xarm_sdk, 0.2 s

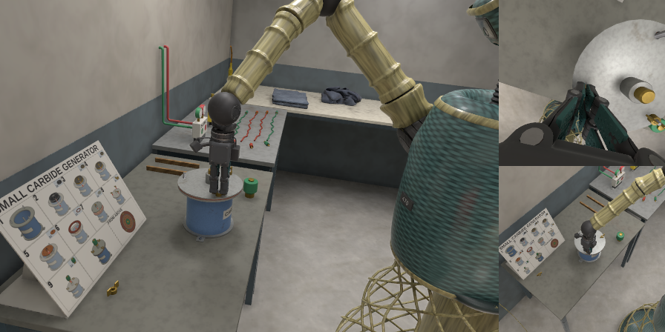R 692 -120 183, 0 0 -100, -15 -99 0, 3. Camera 698 770 660, -9 -91 -41, -99 5 10
arm.set_servo_cartesian([691.6, -120.2, 183.3, -179.9, 0.1, -8.7])
arm.set_gripper_position(26)

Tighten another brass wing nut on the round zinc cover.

arm.set_servo_cartesian([691.8, -120.4, 184.0, -180.0, 0.1, -10.2])
arm.set_gripper_position(0)
